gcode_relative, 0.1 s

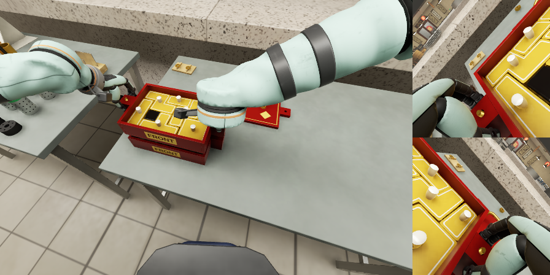R 492 -22 115, 1 0 -100, 97 -24 1, 30, tips 13 17 104, 20 60 106, 5 60 106. L 562 262 115, 1 0 -100, -97 24 -1, 30, tips 13 -17 104, 20 -60 105, 5 -60 106. Base. Camera 204 5 471, 55 3 -83, 4 -100 -1

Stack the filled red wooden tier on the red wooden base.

T1 G91 G1 X-0.2 Y-0.1 Z-1.6 A0.0 B0.0 C0.0 S15.3
T2 G91 G1 X-0.1 Y-0.1 Z-2.3 A0.0 B0.0 C0.0 S15.3
